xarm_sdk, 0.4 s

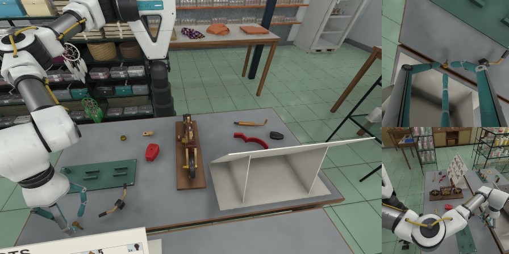R 750 -269 874, 11 -7 -99, 4 100 -7, 32, tips 0 -22 199, 20 11 200, -19 11 199. Base. Camera 961 45 1411, -71 10 -69, 14 99 0
arm.set_servo_cartesian([749.8, -268.7, 873.9, -175.9, 6.6, 178.3])
arm.set_gripper_position(155)
arm.move_thumb(0.0, -22.4, 199.5)
arm.move_index(19.5, 11.4, 199.9)
arm.move_middle(-19.1, 10.9, 199.4)
base.move(0.0, 0.0, 0.0)

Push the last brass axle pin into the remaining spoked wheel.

arm.set_servo_cartesian([750.8, -270.5, 855.6, -175.9, 6.8, 178.3])
arm.set_gripper_position(154)
arm.move_index(19.6, 11.4, 199.8)
arm.move_middle(-19.2, 11.0, 199.3)
base.move(0.1, 0.0, 0.0)
